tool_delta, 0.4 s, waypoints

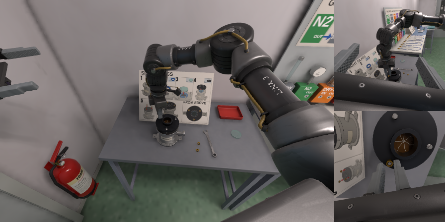R -36 480 491, 0 100 0, 25 0 -97, 18. L -340 159 331, 94 -4 34, 33 34 -88, 110. Base. Camera 635, 0 68 73, 100 0 0

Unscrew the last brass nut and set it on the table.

R500500512500500552500 L500500500 B500500500
